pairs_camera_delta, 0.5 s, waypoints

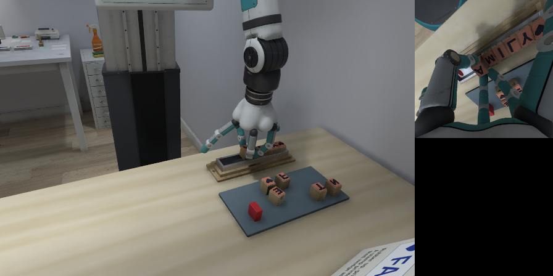R 109 31 688, -3 79 61, 44 56 -70, 22, tips 0 -29 147, 111 -36 130, 9 12 147, -9 11 146, -111 -36 130. Camera 441, 4 -85 -52

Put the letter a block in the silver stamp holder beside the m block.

position x=+1 y=+8 z=+9 rotation rx=-4.3 ry=+0.9 rz=-1.8 grip=-15 thumb thumb_x=+0 thumb_y=+4 thumb_z=-2 index index_x=+0 index_y=+0 index_z=+0 middle middle_x=-2 middle_y=-3 middle_z=-2 ring ring_x=+1 ring_y=-2 ring_z=-1 little little_x=+0 little_y=+0 little_z=+0
